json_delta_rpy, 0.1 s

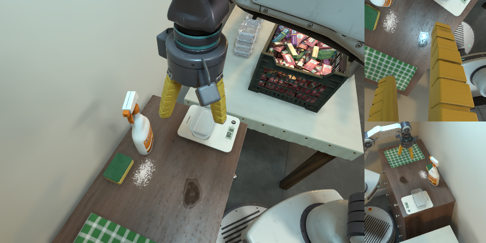R 382 258 366, 1 0 -100, 2 -100 0, 90. Camera 158 366 668, 54 -20 -82, -38 -93 -2

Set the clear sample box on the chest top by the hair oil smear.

{"arm": {"position": {"x": 7.9, "y": -10.1, "z": -15.6}, "rotation": {"roll": 0.2, "pitch": -0.3, "yaw": 1.0}, "grip": 0.50}}
